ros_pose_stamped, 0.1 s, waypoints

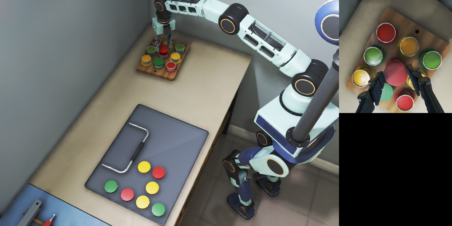R 718 168 878, 8 -3 -100, -24 -97 1, 52. Base. Camera -281 912 2072, 45 -35 -82, -62 -79 0
pose: {position: {x: 0.7176, y: 0.1680, z: 0.8781}, orientation: {x: 0.992, y: -0.118, z: 0.043, w: 0.008}}
gripper: {position: 0.0521}
base: {forward: 0.0000, left: 0.0000, turn_left: 0.000}

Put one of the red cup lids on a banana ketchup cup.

pose: {position: {x: 0.7179, y: 0.1677, z: 0.8632}, orientation: {x: 0.992, y: -0.118, z: 0.043, w: 0.008}}
gripper: {position: 0.0488}
base: {forward: 0.0003, left: -0.0001, turn_left: 0.000}
